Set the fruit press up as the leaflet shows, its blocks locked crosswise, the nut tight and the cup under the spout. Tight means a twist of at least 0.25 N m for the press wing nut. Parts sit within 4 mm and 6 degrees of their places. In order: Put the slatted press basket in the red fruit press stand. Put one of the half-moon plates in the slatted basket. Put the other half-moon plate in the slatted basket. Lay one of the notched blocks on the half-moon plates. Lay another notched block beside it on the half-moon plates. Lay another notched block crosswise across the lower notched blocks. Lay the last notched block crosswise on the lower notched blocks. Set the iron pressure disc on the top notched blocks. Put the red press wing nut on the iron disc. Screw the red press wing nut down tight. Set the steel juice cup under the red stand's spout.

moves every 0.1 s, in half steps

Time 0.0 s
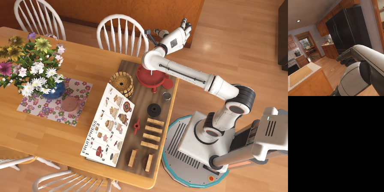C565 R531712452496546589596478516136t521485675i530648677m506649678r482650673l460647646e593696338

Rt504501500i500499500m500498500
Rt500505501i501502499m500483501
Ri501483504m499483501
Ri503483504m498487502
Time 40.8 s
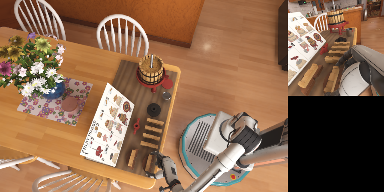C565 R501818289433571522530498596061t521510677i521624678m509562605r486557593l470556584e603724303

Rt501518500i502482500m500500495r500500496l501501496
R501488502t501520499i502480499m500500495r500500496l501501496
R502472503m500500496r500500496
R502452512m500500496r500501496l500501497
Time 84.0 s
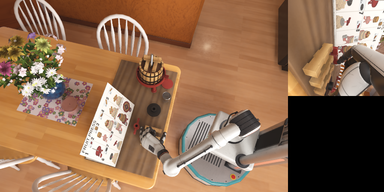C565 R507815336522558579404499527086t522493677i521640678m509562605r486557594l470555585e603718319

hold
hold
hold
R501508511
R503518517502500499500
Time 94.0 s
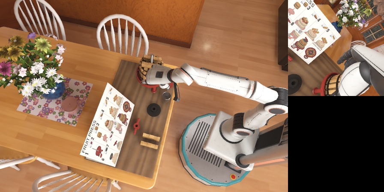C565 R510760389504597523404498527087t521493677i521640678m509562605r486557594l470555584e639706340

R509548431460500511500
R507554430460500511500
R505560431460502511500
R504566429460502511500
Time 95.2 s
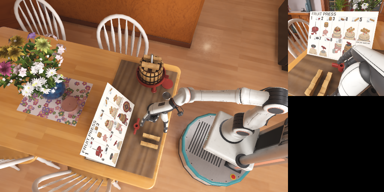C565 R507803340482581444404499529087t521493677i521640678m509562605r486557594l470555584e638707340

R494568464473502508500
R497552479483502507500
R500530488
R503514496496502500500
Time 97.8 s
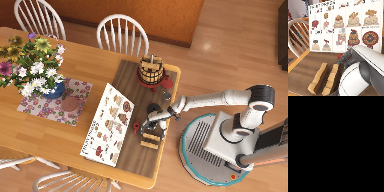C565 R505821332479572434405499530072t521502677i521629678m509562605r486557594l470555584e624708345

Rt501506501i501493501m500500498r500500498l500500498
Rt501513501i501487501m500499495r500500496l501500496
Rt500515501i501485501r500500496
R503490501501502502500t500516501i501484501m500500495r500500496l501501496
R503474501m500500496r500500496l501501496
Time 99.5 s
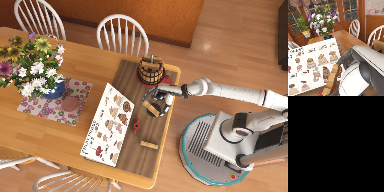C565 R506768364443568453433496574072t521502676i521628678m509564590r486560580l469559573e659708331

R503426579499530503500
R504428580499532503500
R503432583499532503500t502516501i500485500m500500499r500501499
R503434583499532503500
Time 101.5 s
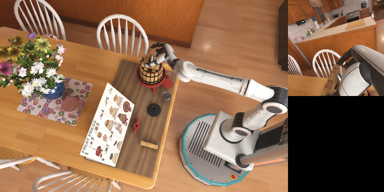C565 R504755435423559524529499596072t521502677i521628678m509564589r486561580l469559573e638707341

R503530501
R502512499
hold
hold
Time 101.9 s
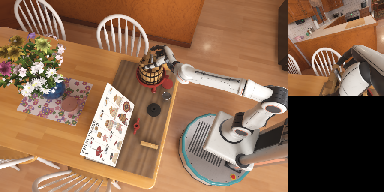C565 R504759435423559524529499596072t521502677i521628678m509564589r486561580l469559573e637707341

hold
R505502504
R506506506503498501500
R505506504
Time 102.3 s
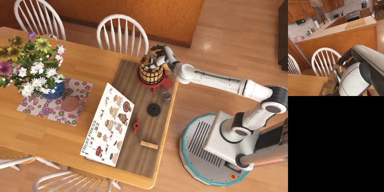C565 R504760436423559524528498596072t521502677i521628678m509564589r486561580l469559573e637707341

R503504501
R503502501
R503504501
R504502500
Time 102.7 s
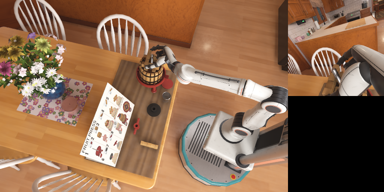C565 R505761436422558524528498596072t521502677i521628678m509564589r486561580l469559573e637707341

R505500497
R505500497
R502502499
hold
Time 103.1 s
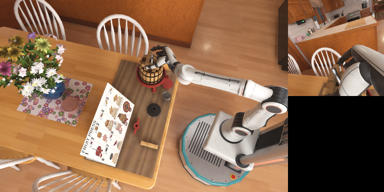C565 R505761436422558524528498596072t521502677i521628678m509564589r486561580l469559573e638707341

hold
R503500501
hold
hold
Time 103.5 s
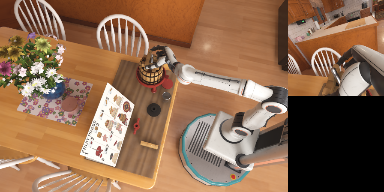C565 R505761436422558524528498596072t521502677i521628678m509564589r486561580l469559573e638707341

R502500499497498499500
R501500497497496499500
hold
hold
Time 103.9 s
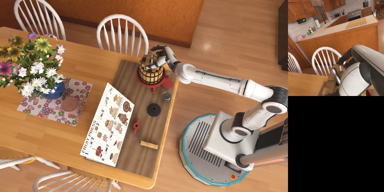C565 R505761436422559522526499596072t521503677i521629678m509564589r486561580l469559573e638707341

R499500498498498497500
R498500497
hold
hold
hold
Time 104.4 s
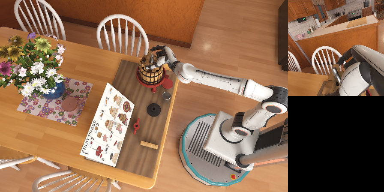C565 R505761435423560521526499597072t521503677i521629678m509564589r486561580l469559573e638707341

R500494500
R498488501
R498488501
hold
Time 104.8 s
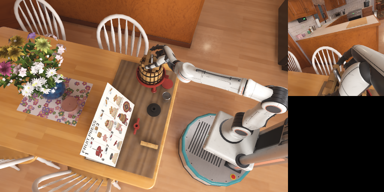C565 R504760435423560521525499597072t521503677i521629678m509564589r486561580l469559573e638707341

R502496499501498502500
hold
hold
R503500501501500502500
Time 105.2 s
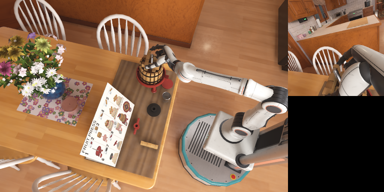C565 R504759435423560520525499597072t521503677i521629678m509564589r486561580l469559573e638707341

R504502503502500503500
R504504503
R503504501
R502504499
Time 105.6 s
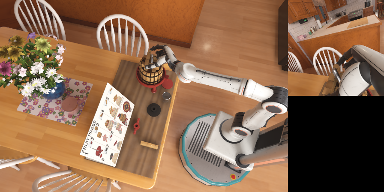C565 R504760436422559521525499597072t521503677i521629678m509564589r486561580l469559573e638707341

R503504501
R504502500
R506500499
hold
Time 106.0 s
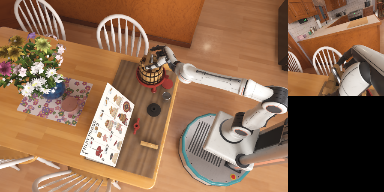C565 R505761436422559521525499597072t521503677i521629678m509564589r486561580l469559573e638706340

hold
R502500499
hold
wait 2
R503500501499500498500
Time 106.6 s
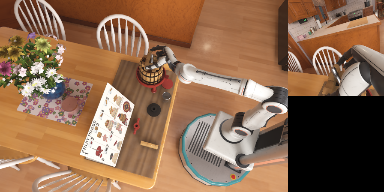C565 R505761435422559521525499597072t521503677i521629678m509564589r486561580l469559573e638706340

R502500499497500495500
R498498501497502486500
R497496502496500481500
R494496501495500478500
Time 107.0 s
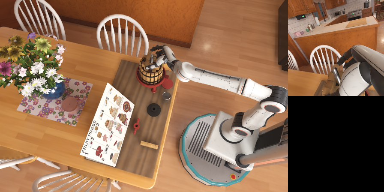C565 R505762436426564520526499597072t521503677i521629678m509564589r486561580l469559573e636707342

R494496501494500481500
R497498499496498489500
hold
R503500501500500500500
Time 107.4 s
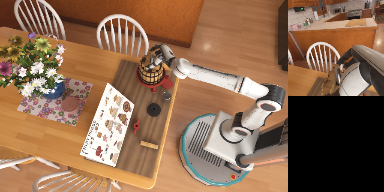C565 R504762436434573518525499597072t521503677i521629678m509564589r486561580l469559573e633707343

hold
Rt500511501i501488501
Rt500504500i500496500
Rt500499500i500501500
Rt500499500i500502500
Rt500499500i500502500
Rt500498500i500502500
Rt500495500i500506500m500499503r500499502l500499502
Rt500492500i500508500m500499508r500496504l501498505
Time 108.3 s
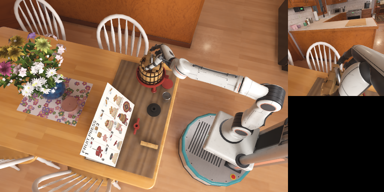C565 R504762436434573518525499597079t521498677i521633678m509564589r486560580l469559573e633707343

Rt500495500m500497510r500498508l500498504
Rm500499510r500499506l501498508
R502496499m500500508r500500504
R507482496r500500503l501499505
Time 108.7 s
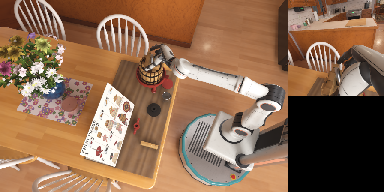C565 R504762436434573518525499597086t521493677i521639678m509561601r486558588l469556580e633707343

R513462495m500500503r500500503l501500503
R518440488500492500500r500500503
R521428477500482500500r500500503
R519426453499472503500r500500503
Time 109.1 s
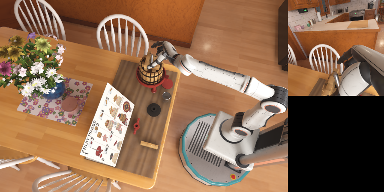C565 R506753434433573515521499598086t521493677i521639678m509561605r486558591l470555584e638706341

R514436430498464501500
R508454415498462501500
R503472407497460504500
R497490401497460504500
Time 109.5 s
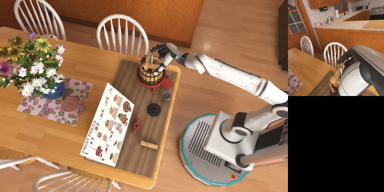C565 R509740414430571494491500600086t521493677i521639678m509561605r486558594l470556584e650707334

R497504401497460502500
R495518397497460502500
R494528398497460502500
R492540399497462502500
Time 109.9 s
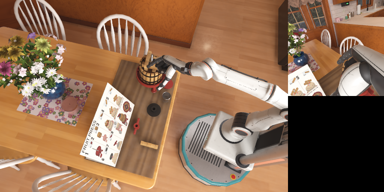C565 R508743391434570474464500593086t521493677i521639678m509561605r486558594l470556584e657708331

R491548402497462502500
R492556404497462502500
R492562408497464502500
R492568411495466503500
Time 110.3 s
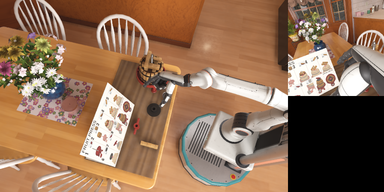C565 R506754369442569457440500580086t521493677i521639678m509561605r486558594l470556584e660709330

R492570415495468503500
R492576420497470502500
R493578422497470502500
R492582424497470502500
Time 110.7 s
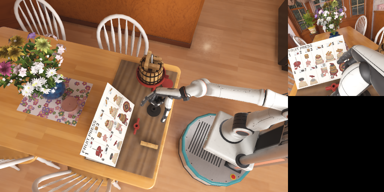C565 R505768353451568445425500567086t521493677i521639678m509561605r486558594l470556584e658708333

R491586427497472502500
R492590431497474502500
R494592435497474502500
R493596438497474502500
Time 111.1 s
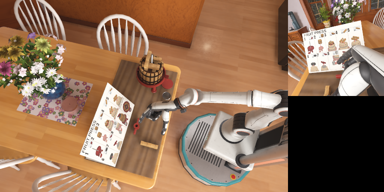C565 R503789335464567435412500547086t521493677i521639678m509561605r486558594l470556584e647707337

R492596440497476502500
R493596447498478501500
R494586456498480501500
R495568471
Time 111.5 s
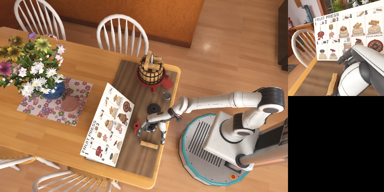C565 R502808323476566429405499531086t521493677i521639678m509561605r486558594l470556584e630707342

R499546482498496501500
R502524492
hold
hold
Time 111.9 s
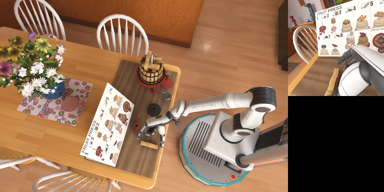C565 R502815321477566428404499529086t521493677i521639678m509561605r486558594l470556584e624708343

hold
R502512495499502498500
R499524489
R499530489
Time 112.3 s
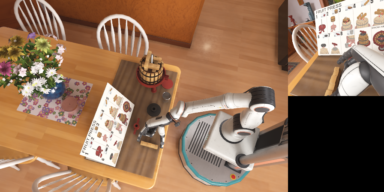C565 R501817319477566428405500530086t521493677i521639678m509561605r486558594l470556584e623709343

R500526491
R502516495
hold
hold
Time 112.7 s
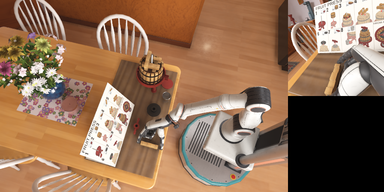C565 R501821318477566428405500530086t521493677i521639678m509561605r486558594l470556584e620709343

hold
Rt500505500i500494500
R500498500t500511500i500488500
Rt500511500i500488500
Rt500511500i500490500
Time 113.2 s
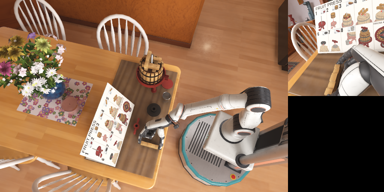C565 R501821318477566428405500530073t522501677i521630678m509561605r486558594l470556584e620709343

Rt500502500i501497500
Rt500507501i501491501m500500497r500500497l500500498
Rt500513501i501485501m500500495r500500496l501500496
Rt500516501i500484501r500500496
R503488501t501518501i501484501m500500495r500500496l501501496
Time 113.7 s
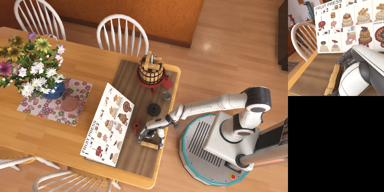C565 R501821318477566428405500530071t521502677i521628678m509562600r486557590l470556581e620709343

R504472503m500500496r500500496l501501496
R502450512m500500496r500501496
R505432529i500483500m500500496r500501496l500501497
R507418546500506500500m500500496r499501496l500501497
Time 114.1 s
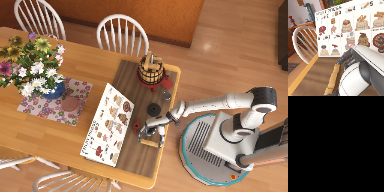C565 R501812321476566428405499531071t521502677i522628678m509562595r486558585l470557577e627708342

R512414559501516497500m500500496r499501496l500501497
R516414569501524497500m500501496r499501497l500501497
R517416575501528497500
R518420577503528496500m500502498r500502498l500501498
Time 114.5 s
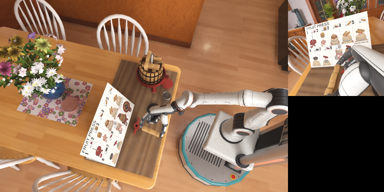C565 R503794336466566433411501546071t521502677i521628678m509563590r486559581l469559573e643706338

R518422577503528496500
R520426581503530496500
R519430583504532495500
R519430583504532495500
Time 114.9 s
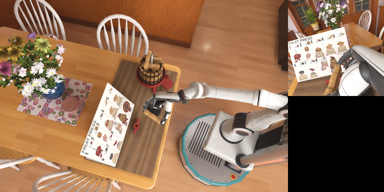C565 R506780351455567442422502563072t522502677i521628678m509564589r486560580l469559572e656708333

R520432585504532495500
R521434587503532496500
R524438588503532496500
R523442590504534495500
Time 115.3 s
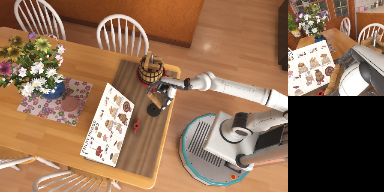C565 R510764373443570457442503581072t522502677i521628678m509564589r486560580l469559572e661709329

R523444590504536495500
R521448591503536494500
R522450593503538494500
R521454596504538495500
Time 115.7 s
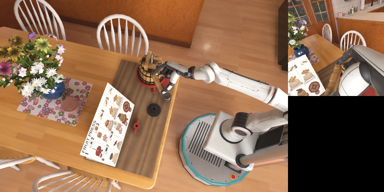C565 R514753391437572472462503593072t522502677i521628678m509564589r486560580l469559572e660709328

R519460592504538495500
R517468591504540495500
R516478590504540495500
R509492586504540495500
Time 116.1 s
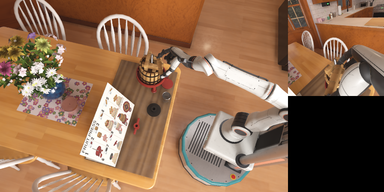C565 R519745414434575494493502600072t522502677i521628678m509564589r486560580l469559572e655708331

R504508580504540495500
R492528568504538495500
R481552552504534495500
R476560531503526496500
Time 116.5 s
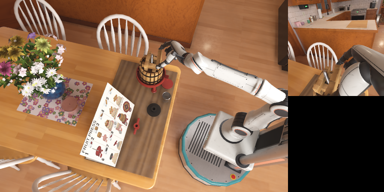C565 R518749429436576511517500599072t522502677i521628678m509564589r486560580l469559572e645706337

R478552514502514499500
R487532505502506499500
hold
hold
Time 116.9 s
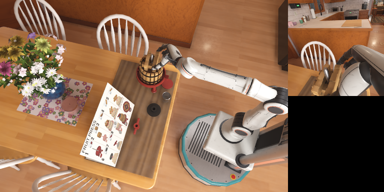C565 R514759432439577518527499596072t522502677i521628678m509564589r486560580l469559572e640706340

R502500499t500517501i502484501r499501499
hold
R503502501
R504504503
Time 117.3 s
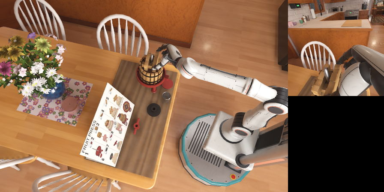C565 R514759432439577518527499596072t521503677i522628678m509564589r485561579l469559572e640706340

R502504503502500499500
R501504502
R501504502
R501504502
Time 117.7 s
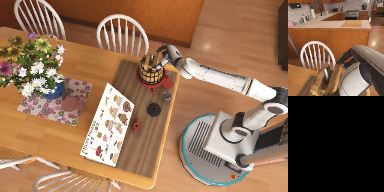C565 R514760433439577518527498596072t521503677i522628678m509564589r485561579l469559572e639706340

R500502500
R497500499
R498500501
hold
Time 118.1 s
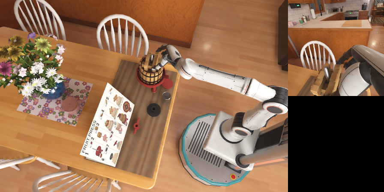C565 R514761433439577518527498596072t521503677i522628678m509564589r485561579l469559572e639706340

hold
R502500499
hold
Rt502517500i500483500
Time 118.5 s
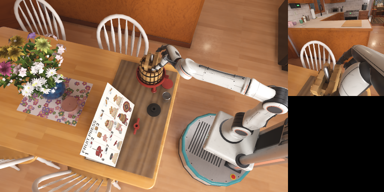C565 R514761433439577518527498596072t521503677i522628678m509564589r485561579l469559572e639706340

hold
R502498499499500503500
hold
R503500501501500506500
